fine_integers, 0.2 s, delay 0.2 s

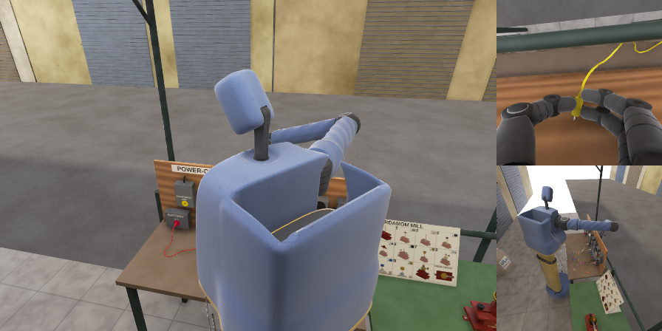R 610 -484 214, -16 28 -95, -85 -52 -1, 5, tips 0 -16 158, 15 12 160, -15 12 160. Base. Camera -523 465 1197, 71 -53 -46, -60 -80 -1
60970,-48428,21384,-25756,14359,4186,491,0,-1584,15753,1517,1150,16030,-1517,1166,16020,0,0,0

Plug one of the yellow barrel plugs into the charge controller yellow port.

59521,-49285,32646,-22690,15044,7130,0,0,-767,15285,1517,336,15576,-1517,275,15452,4,7,-2
